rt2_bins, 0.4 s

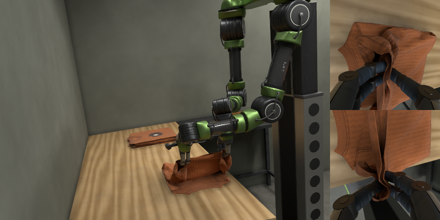R 325 29 135, -4 -40 -92, -11 -91 40, 0, tips 0 -8 146, 12 5 147, -12 4 147. L 524 10 133, -4 -39 -92, -10 -91 39, 0, tips 0 12 146, 12 -4 146, -12 -4 148. Base. Camera 928 1213 646, -27 -94 -20, -95 30 -12

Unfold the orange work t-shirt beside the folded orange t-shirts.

0 132 138 101 111 131 130 255 128 128 128 128 128 128 128 128 128 131 138 101 112 131 128 255 128 128 128 128 128 128 128 128 128 128 128 128
